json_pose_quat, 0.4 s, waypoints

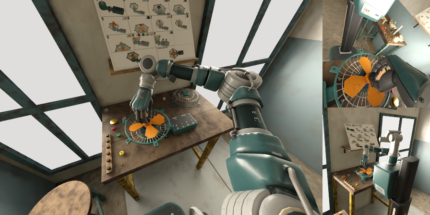R 410 -83 143, 0 -1 -100, -71 70 -1, 20, tips 14 28 124, 25 64 125, 6 64 125, -10 40 60, -21 40 54. Base. Head -21 43. Camera 71 -31 498, 71 -26 -66, -36 -93 -2
{"arm": {"position": [0.410, -0.083, 0.143], "rotation": [0.002, 0.385, -0.923, 0.005], "gripper": 0.020, "thumb": [0.014, 0.028, 0.124], "index": [0.025, 0.064, 0.125], "middle": [0.006, 0.064, 0.125], "ring": [-0.010, 0.040, 0.060], "little": [-0.021, 0.040, 0.054]}, "base": [0.000, 0.000, 0.000], "head": [-0.364, 0.759]}

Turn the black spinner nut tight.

{"arm": {"position": [0.409, -0.082, 0.142], "rotation": [0.003, -0.042, -0.999, 0.001], "gripper": 0.005, "thumb": [0.018, 0.049, 0.118], "index": [0.023, 0.053, 0.123], "middle": [0.005, 0.054, 0.121], "ring": [-0.010, 0.041, 0.057], "little": [-0.021, 0.040, 0.052]}, "base": [0.000, 0.000, -0.001]}
